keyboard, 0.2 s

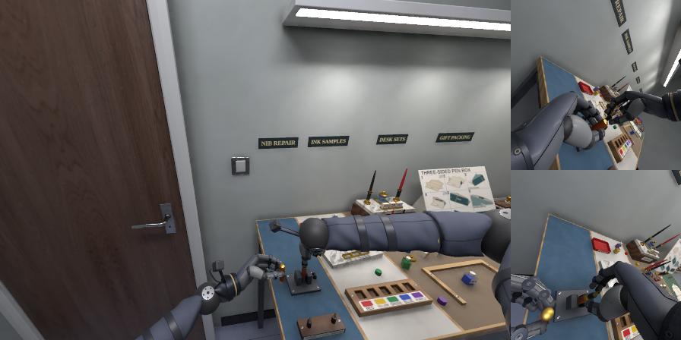R 164 479 427, -1 100 1, 40 0 92, 20, tips 15 29 124, 24 64 125, 7 65 125, -10 40 66, -21 39 59. L 77 487 397, 99 5 -11, -11 0 -99, 12, tips 15 -32 125, 22 -58 125, 4 -59 125, -13 -58 121, -27 -55 109. Base. Camera 593, 0 36 93, 100 0 0

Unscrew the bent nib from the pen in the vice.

R> r1 w1 i1 e24 L> x12 thumb 1 0 -1
